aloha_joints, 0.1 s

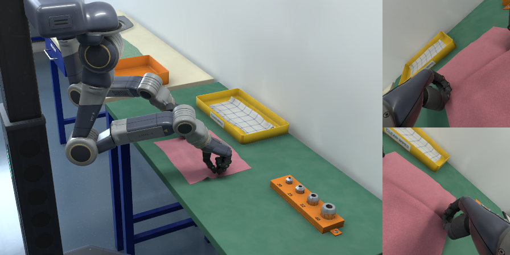R joints 29 -10 -2 113 15 -69 -26, 390 -292 13, 1 -1 -100, 100 -2 1, 0, tips 15 45 119, 21 55 123, 6 55 121, -10 40 61, -21 39 55. L joints -28 12 -29 93 -25 -82 55, 394 -64 13, 2 0 -100, -100 2 -2, 0, tips 17 -49 118, 24 -56 124, 6 -53 121, -10 -40 61, -21 -41 55. Torso joints 653. Base. Camera -266 -1405 858, 40 78 -48, 89 -45 2
[-0.489, 0.211, -0.501, 1.627, -0.442, -1.423, 0.957, 0.00, 0.017, -0.049, 0.118, 0.024, -0.056, 0.124, 0.006, -0.053, 0.121, -0.010, -0.040, 0.061, -0.021, -0.041, 0.055, 0.499, -0.174, -0.041, 1.972, 0.271, -1.202, -0.462, 0.00, 0.015, 0.045, 0.119, 0.021, 0.055, 0.123, 0.006, 0.055, 0.121, -0.010, 0.040, 0.061, -0.021, 0.039, 0.055, 0.653, 0.000, 0.000, 0.000]

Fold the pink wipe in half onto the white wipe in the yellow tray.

[-0.490, 0.210, -0.502, 1.612, -0.434, -1.417, 0.959, 0.00, 0.018, -0.058, 0.115, 0.022, -0.045, 0.120, 0.006, -0.048, 0.119, -0.010, -0.040, 0.059, -0.021, -0.041, 0.054, 0.499, -0.175, -0.041, 1.963, 0.271, -1.195, -0.464, 0.00, 0.018, 0.061, 0.112, 0.021, 0.045, 0.119, 0.005, 0.046, 0.119, -0.010, 0.040, 0.058, -0.021, 0.039, 0.053, 0.653, 0.000, 0.000, -0.001]
